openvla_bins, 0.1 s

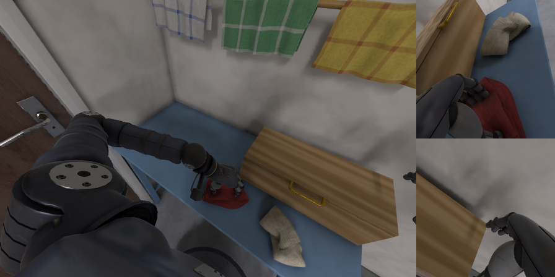R 470 132 356, 0 67 74, 57 -61 55, 96, tips 15 -12 123, 21 106 124, 4 106 125, -13 107 122, -28 104 102. L 62 194 574, 0 67 75, -100 -5 4, 63, tips 15 -8 125, 21 -86 125, 4 -86 126, -12 -86 122, -27 -88 109. Base. Head 35 48. Camera 586, 0 -67 -74

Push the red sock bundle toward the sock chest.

128 128 128 128 128 128 255 128 128 128 128 128 128 128 128 128 128 128 128 128 128 128 135 132 124 126 131 129 163 128 128 128 128 128 128 128 128 128 128 128 128 128 128 128 128 128 128 128 128
